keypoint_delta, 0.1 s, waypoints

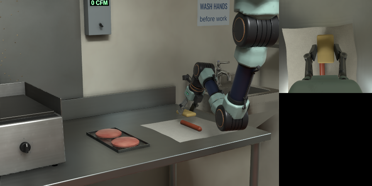R 207 457 1868, -26 85 46, 88 1 48, 52. Base. Camera 521, 0 20 98, 100 1 0

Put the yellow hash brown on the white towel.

R503501498504500503497500498 B453474499
